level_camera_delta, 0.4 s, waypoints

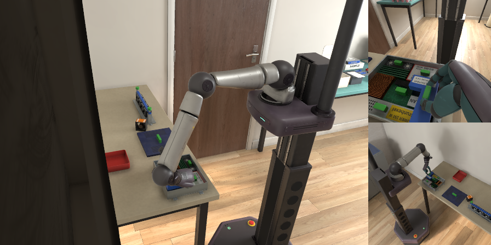R 12 870 1016, -19 80 57, 95 0 32, 14, tips 15 27 124, 15 67 125, 7 45 63, -10 42 56, -22 41 51. Base. Camera 1801, 2 50 86, 100 -3 0

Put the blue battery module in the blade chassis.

R499511498500500500486t501513497i502487497m500500500r500500500l501499501
